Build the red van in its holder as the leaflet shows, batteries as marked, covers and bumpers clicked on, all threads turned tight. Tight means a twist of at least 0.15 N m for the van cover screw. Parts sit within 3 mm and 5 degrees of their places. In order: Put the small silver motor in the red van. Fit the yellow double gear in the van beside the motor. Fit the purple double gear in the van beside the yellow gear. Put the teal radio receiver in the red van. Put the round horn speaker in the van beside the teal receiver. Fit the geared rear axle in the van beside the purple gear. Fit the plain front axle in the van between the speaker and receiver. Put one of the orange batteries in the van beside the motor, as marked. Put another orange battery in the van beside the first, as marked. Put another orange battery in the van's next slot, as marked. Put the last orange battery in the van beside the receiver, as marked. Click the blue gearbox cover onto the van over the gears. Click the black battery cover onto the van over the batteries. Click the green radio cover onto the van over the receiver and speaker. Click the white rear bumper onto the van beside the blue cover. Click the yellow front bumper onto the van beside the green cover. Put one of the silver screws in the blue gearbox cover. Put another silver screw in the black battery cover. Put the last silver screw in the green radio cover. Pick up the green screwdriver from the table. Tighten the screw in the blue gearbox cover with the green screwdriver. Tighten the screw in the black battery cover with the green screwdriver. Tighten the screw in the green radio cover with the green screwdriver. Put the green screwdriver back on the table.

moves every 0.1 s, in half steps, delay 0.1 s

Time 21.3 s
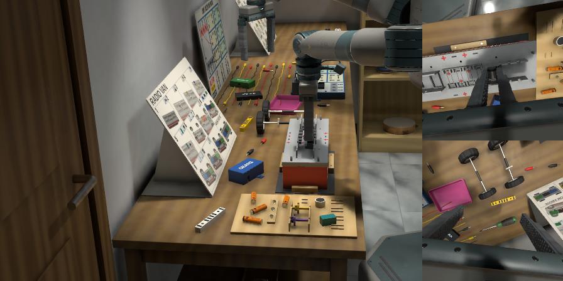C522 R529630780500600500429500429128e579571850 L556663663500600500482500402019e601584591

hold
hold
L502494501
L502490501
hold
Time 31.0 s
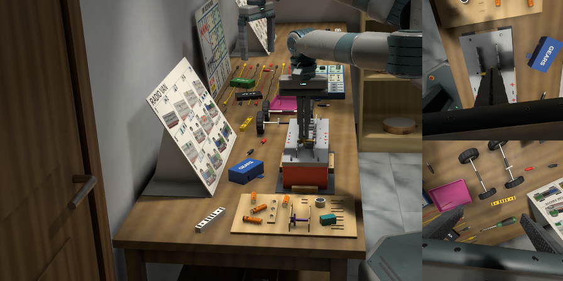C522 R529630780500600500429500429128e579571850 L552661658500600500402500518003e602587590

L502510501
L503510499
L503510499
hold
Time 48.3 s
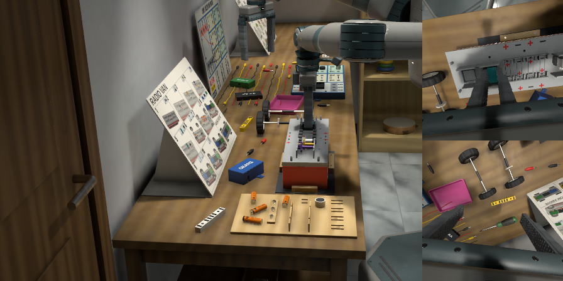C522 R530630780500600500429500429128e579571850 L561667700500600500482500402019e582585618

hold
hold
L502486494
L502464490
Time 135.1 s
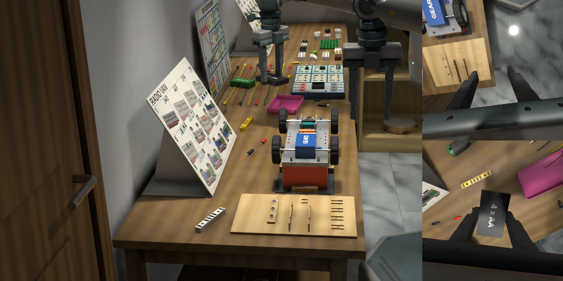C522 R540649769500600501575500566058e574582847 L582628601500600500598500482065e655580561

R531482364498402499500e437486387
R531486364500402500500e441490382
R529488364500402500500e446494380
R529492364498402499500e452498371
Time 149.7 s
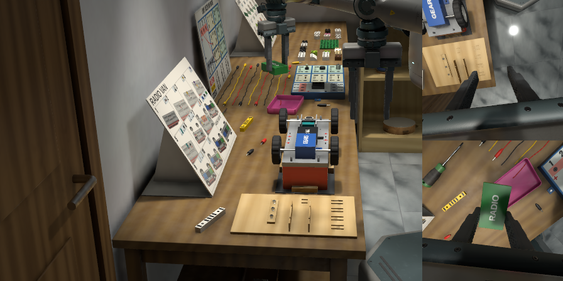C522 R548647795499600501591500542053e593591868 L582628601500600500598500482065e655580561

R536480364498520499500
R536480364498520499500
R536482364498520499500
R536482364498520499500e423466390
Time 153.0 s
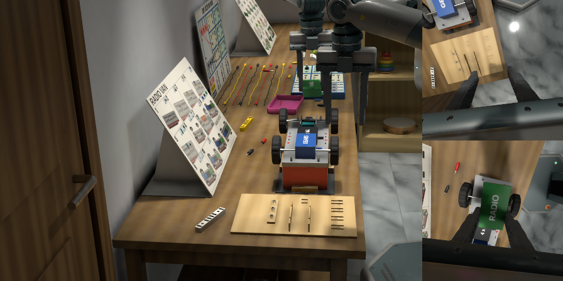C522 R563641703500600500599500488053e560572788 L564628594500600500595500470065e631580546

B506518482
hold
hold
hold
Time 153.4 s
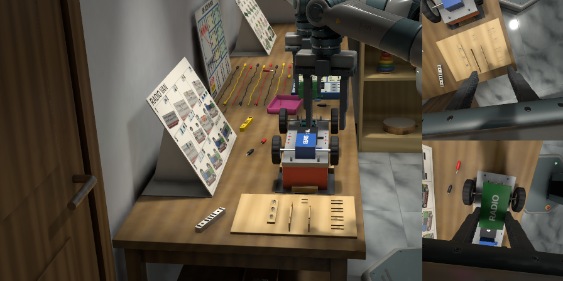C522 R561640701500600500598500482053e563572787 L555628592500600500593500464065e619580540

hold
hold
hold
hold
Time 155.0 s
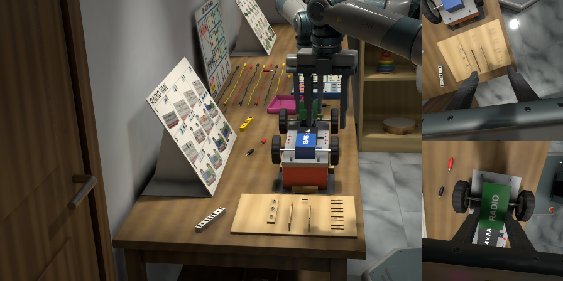C522 R561658701500600500598500482053e560583785 L555628592500600500593500464065e619580540

hold
hold
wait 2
R499500502
R499504502
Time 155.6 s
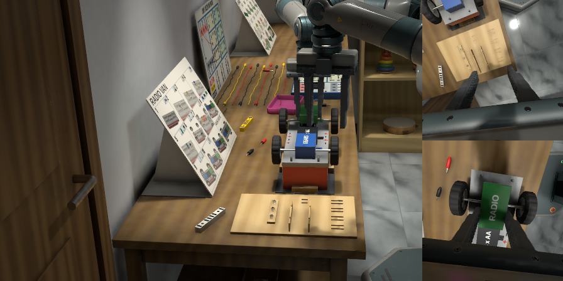C522 R561660701500600500598500482053e560585786 L555628592500600500593500464065e619580540

R499508504
R501510503
R501510503
R502512501
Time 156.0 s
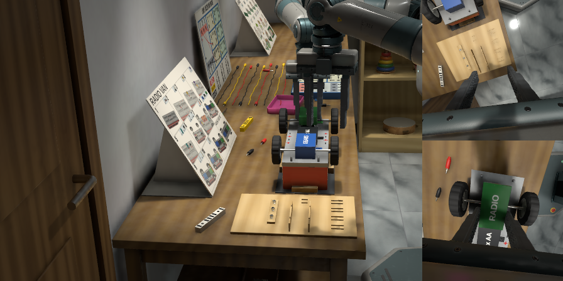C522 R561662701500600500598500482053e560586786 L555628593500600500593500464065e619580540

R502512501
R502512501
R502510501
R502512501
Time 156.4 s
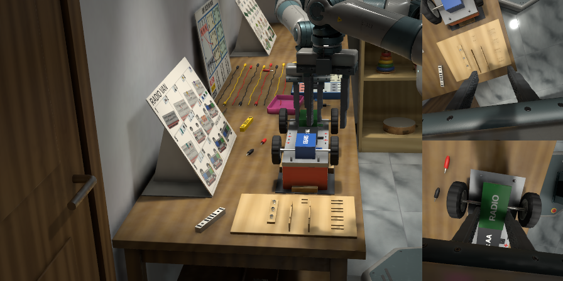C522 R561664701500600501598500482053e559587786 L555628593500600500593500464065e619580540

R501512503e499506502
R501512503497500501500e500504504
R501512503
R502510501
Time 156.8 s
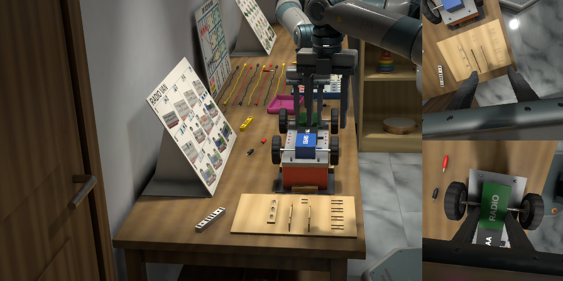C522 R561666701500600500598500482053e559588786 L555628592500600500593500464065e619580540

R502514501
R502516501
R502516501
hold
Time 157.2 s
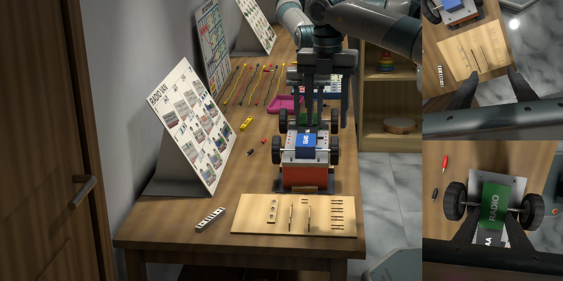C522 R561667701500600501598500482053e559588785 L556628593500600500593500464065e619580540

R499500502500500500500
R502500501498500499500
hold
hold
hold
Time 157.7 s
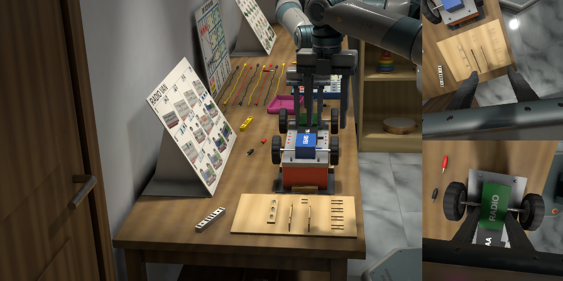C522 R561667701500600501598500482053e559588785 L555628592500600500593500464065e619580540

hold
R502496501
R502494501
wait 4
R502494501
hold
hold
R502498501500500500500
hold
hold
hold
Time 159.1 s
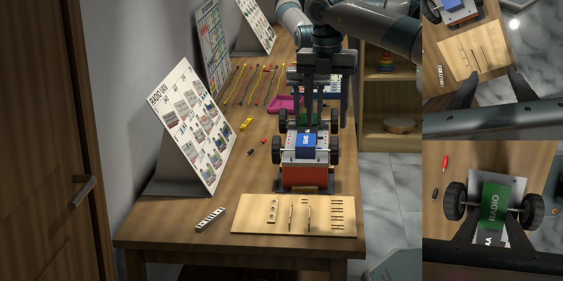C522 R561667701500600501598500482053e559588785 L555628593500600500593500464065e619580540

R502498501
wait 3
R502498501500500500512 L479510505500516500500
L452522508500536500503
L419536512500556500500
L396546515499570502516
L385554517499580502500
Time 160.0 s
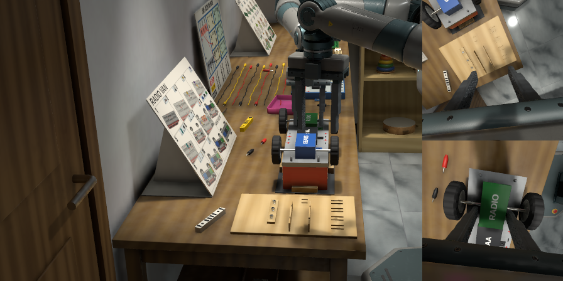C522 R561666701500600501598500482065e559588785 L549631593501600500586500449068e614580542

R503496503 L383556516499584502520e410508552
R503472503498502499500 L383558516499584502500e411510556
R503446510 L381558516499584504517e411514561
R501424539 L381560516499582504500e412524565
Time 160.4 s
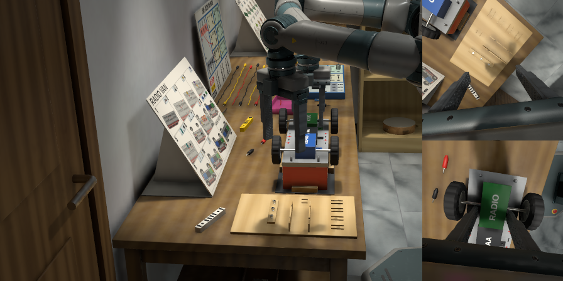C522 R561666701500600501598500482065e559588785 L528641596501600501552500415102e600582551

R499418572 L381562516499582504508e412528572
R498422604 L383564516499582504500
R496432620 L385566517499580504500
R495440628 L387568516499580504500
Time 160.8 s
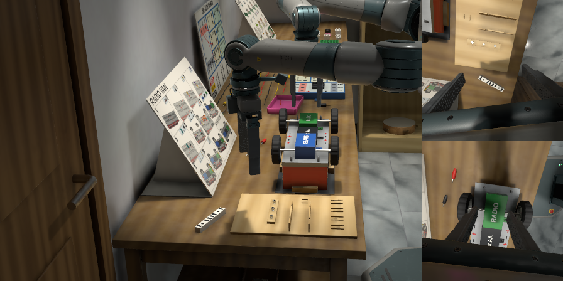C522 R561654708500600500598500481065e564580796 L510651598501600500512500401127e585586563

R496446631 L390572515499576504500
R496450633e575490615 L399580514499570504500
R497454635e580494611 L415584511499560504500
R497456635e583500603 L442576506499540504500
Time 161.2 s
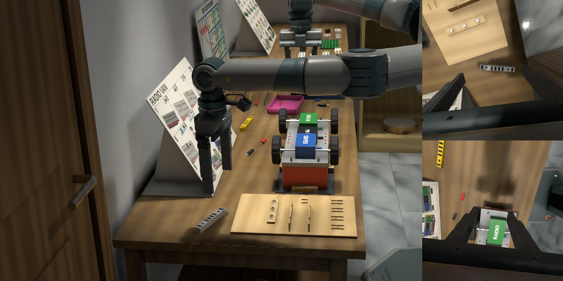C522 R560643733500600500598500481065e576578817 L489665601501600501461501408127e571594579

R497456635e587504598 L471562504499522504500
R497458635e587508588 L491538501
R495458635e587510581
R495460635e584514572
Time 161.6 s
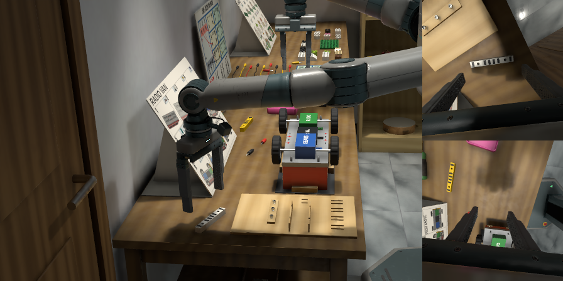C522 R559636757500600499598500481065e592578835 L481677602501600500444501417127e565601588

R494464630e580512562
R495470611e565514548
R497476588
R499484553
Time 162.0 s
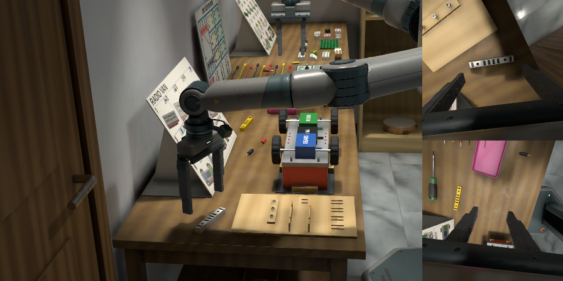C522 R558630779500600499598500481065e607580847 L481678602500600500444500417127e565601588

hold
hold
hold
hold
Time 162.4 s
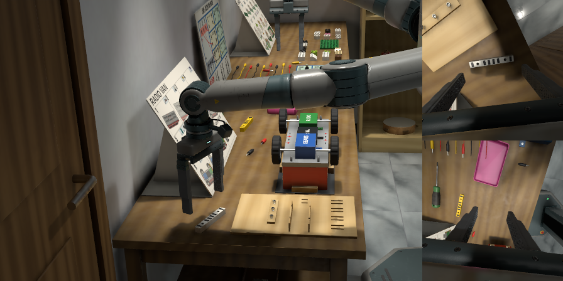C522 R557628786500600500598500481065e611581849 L481678602500600500444500417127e565602588

hold
hold
R501498496 L504498501
hold
hold
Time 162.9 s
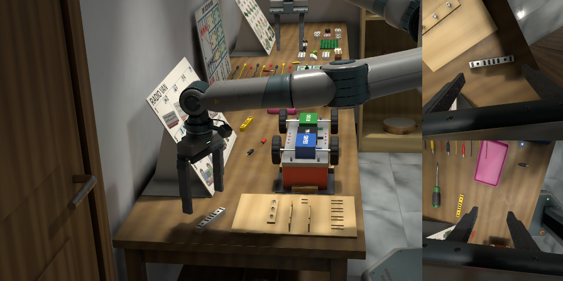C522 R557628786500600500598500481065e611581849 L481678603500600500444500417127e565602588

R503498499
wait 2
L504516500
L505534498500498500500
L508552496
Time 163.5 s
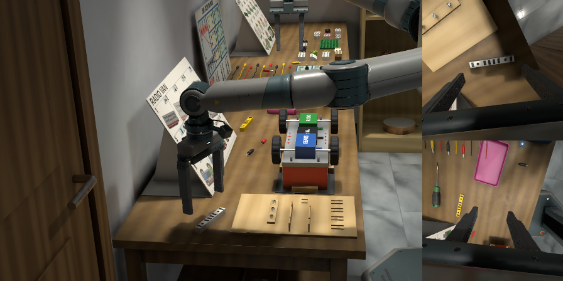C522 R557628786500600500598500481065e611581849 L481679603500600500444500417127e565602587

L505556498
L505552498500500500500e489524517
L503540499e491522518
L503522499500500500500e492512516
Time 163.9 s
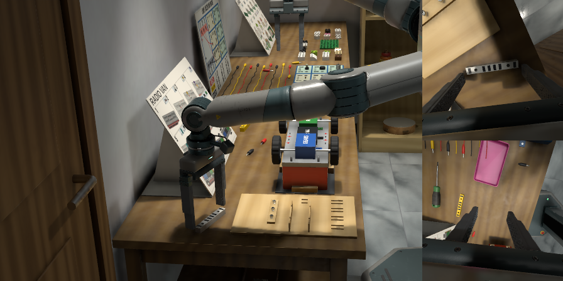C522 R557628785500600500598500481065e611581849 L482689602500600500445500416127e565607588

hold
L503500499
hold
L502498501500500500460
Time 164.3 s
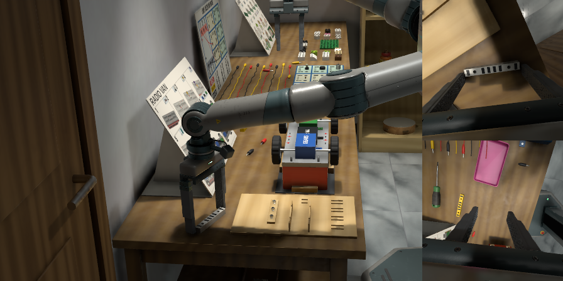C522 R557628786500600500598500481065e611581849 L482691602500600500445500416127e565608589

L502498501500500500460
L502498501500500500460
L503498499500500500490
L504498500500500500490
L504498500500500500490
hold
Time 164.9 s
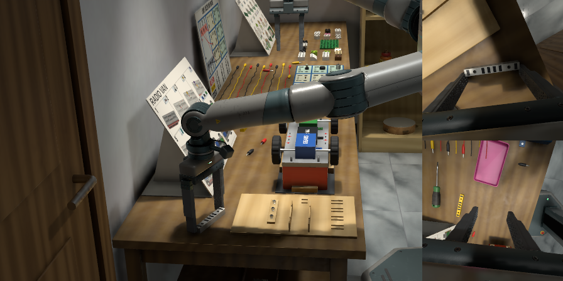C522 R557628786500600500598500481065e611581849 L482691602501600500445500416115e565608589

hold
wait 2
L504474501500498500500
L508448503500494500500
L522418510500482500500
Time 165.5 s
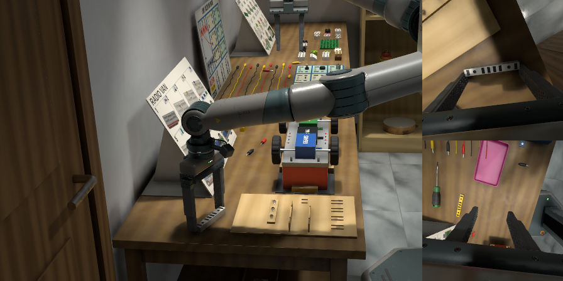C522 R557628786500600500598500481065e611581849 L482690602501600500445500416115e565608589

L542404518500468500500
L564400530500450500500
L580406538502436501500e543442437
L592418545503424499500e546446440
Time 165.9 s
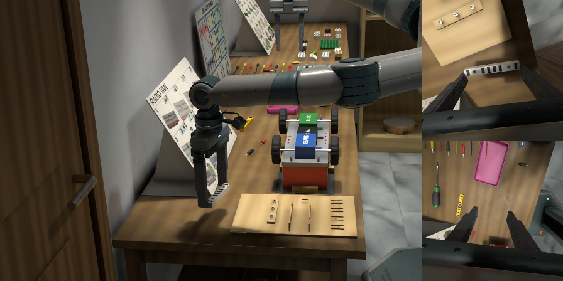C522 R557628786500600500598500481065e611581849 L489673606499600499464499407115e569599581

L602428548503418499500e544454446
L606438552503414497500e543460452
L610446554501412496500
L612454554501408496500
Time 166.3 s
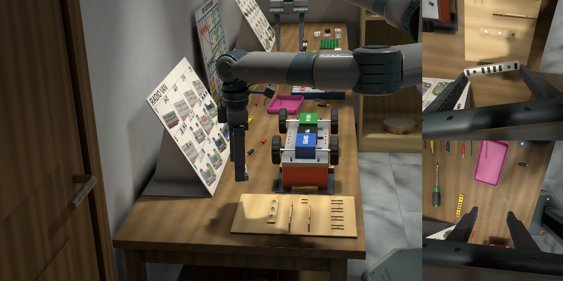C522 R557628786500600500598500481065e611581849 L506661614499600500512500401115e578590570

L613458557501406498500
L615464558503404499500e531472473
L617472558503404499500e527474478
L620482557503404497500e523476483
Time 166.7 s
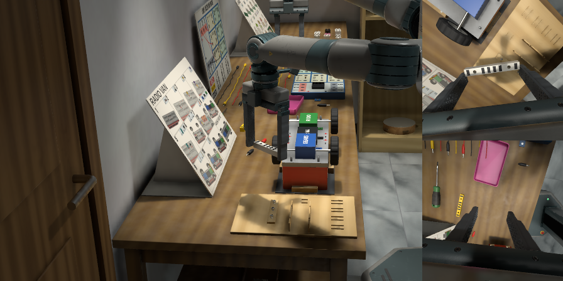C522 R557628786500600500598500481065e610581849 L525654623498600499563500423115e584585563

L615492558501404496500
L605512552501412496500
L590534544501426498500
L560548529503452499500
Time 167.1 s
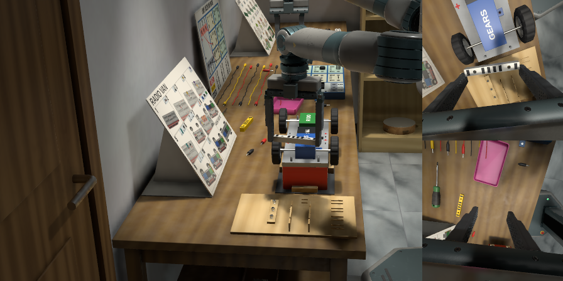C522 R557628786500600500598500481065e610581849 L543654633499600499594501467115e588581561

L531548514
L509534503
hold
L502504501500500500500
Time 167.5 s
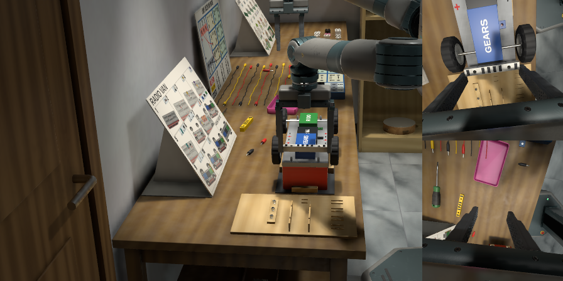C522 R557628785500600500598500481065e610581849 L549661635500600500598500482115e588584560

hold
hold
hold
L501502498
L501504496
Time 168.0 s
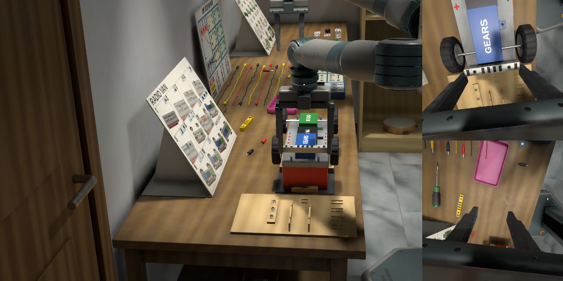C522 R557628786500600500598500481065e610581849 L549662635500600500598500482115e588585560

L501508496
L501510498
L503510499
L502510501
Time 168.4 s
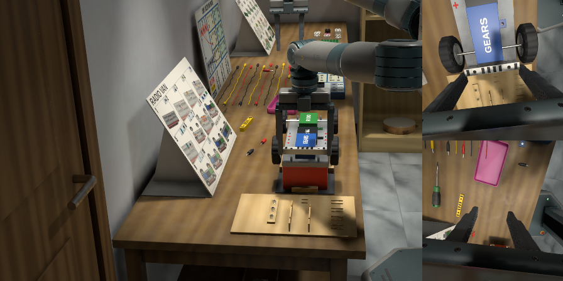C522 R557628786500600500598500481065e610581849 L549663635500600500598500482115e588585560

L503510499
L503510499
hold
hold
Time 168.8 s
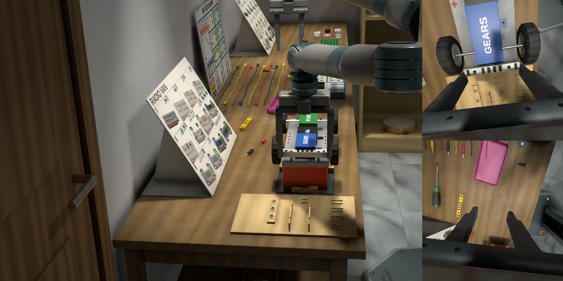C522 R557628786500600500598500481065e610581849 L549665635500600500598500482115e587586560

hold
hold
L502502501
L502506501
L502508501
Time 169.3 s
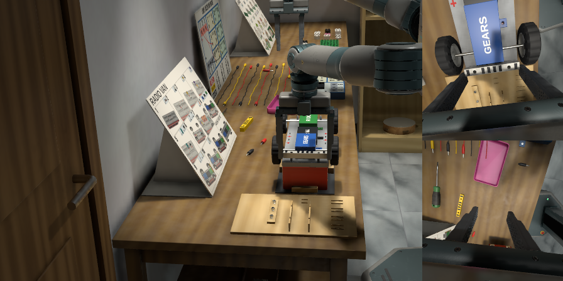C522 R557628786500600500598500481065e610581849 L549666635500600500598500482115e587587560

L501510498
L503510499
L503510499
L502510501
